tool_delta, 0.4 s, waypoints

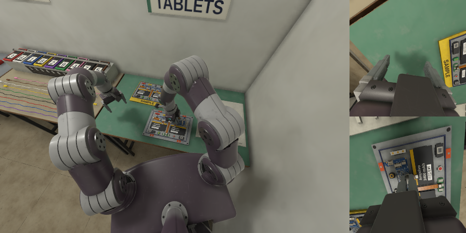R 4 686 383, 21 98 -5, -24 0 -97, 9. L -362 636 471, 0 100 1, 75 -1 67, 94. Base. Camera 723, 0 85 52, 100 0 0

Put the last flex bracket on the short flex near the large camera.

R500500501499498500515 L499501500500500500500 B500500501
